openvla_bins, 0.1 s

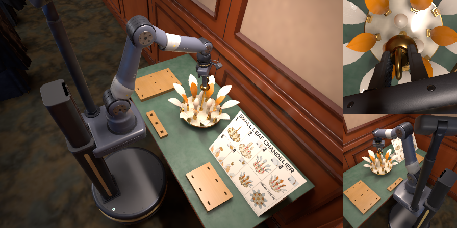R 190 -173 1213, 16 68 72, -35 72 -60, 25. Base. Camera 1096, 1 -63 -78

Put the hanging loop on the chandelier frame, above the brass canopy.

128 128 128 127 154 161 24 128 128 128
